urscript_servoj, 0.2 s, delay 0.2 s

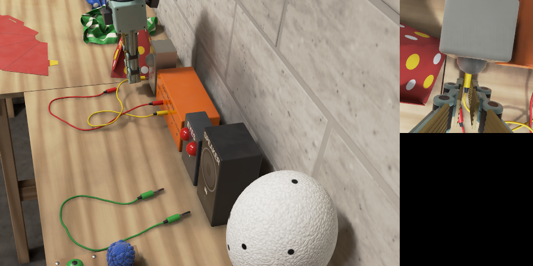R joints -47 67 59 -6 49 50, 769 742 58, 11 0 -99, -1 -100 0, 10. Torso joints 162. Camera 465 -554 912, 29 73 -62, 95 -31 9
servoj([-0.8122, 1.1756, 1.0336, -0.1012, 0.8613, 0.8811])
rq_move(240)
set_torso([0.162])

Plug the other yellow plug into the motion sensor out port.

servoj([-0.8116, 1.1804, 1.0236, -0.1057, 0.8649, 0.8824])
rq_move(255)
